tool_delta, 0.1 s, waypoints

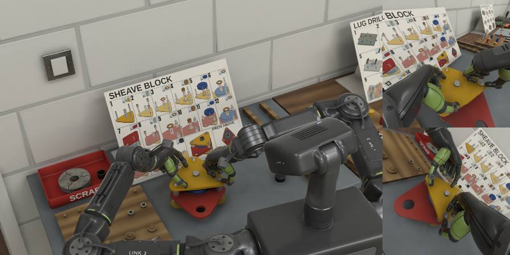R 31 1098 1208, 1 100 0, -75 1 66, 12, tips 18 28 106, 17 66 108, 6 43 74, -10 41 66, -21 39 59. L -73 1083 1226, 56 83 -2, -8 3 -100, 48, tips 22 -3 124, 15 -89 124, 6 -44 74, -10 -40 66, -21 -39 59. Base. Camera 1178, -3 60 80, 100 5 0

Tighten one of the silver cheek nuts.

R500499500500500501493t500505500i501494500m500500500r500500500l501499499 L491503516496499498496t490498500i496501499m500500500r500500500l500500499 B500500500
